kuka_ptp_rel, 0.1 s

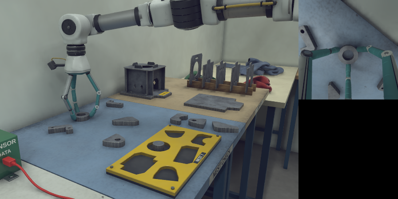R joints 91 11 -109 26 -73 81 -76, 753 -130 877, 0 0 -100, 0 -100 0, 54, tips 0 -33 199, 29 16 199, -29 17 200. Torso joints 349. Base. Camera 153 537 1185, 43 -86 -28, -89 -45 0

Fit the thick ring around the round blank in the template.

GRIP(36.3)
SET_thumb({thumb_x 0.0, thumb_y 7.6, thumb_z -3.4})
SET_index({index_x -8.2, index_y -4.7, index_z -5.2})
SET_middle({middle_x 9.6, middle_y -4.4, middle_z -4.4})
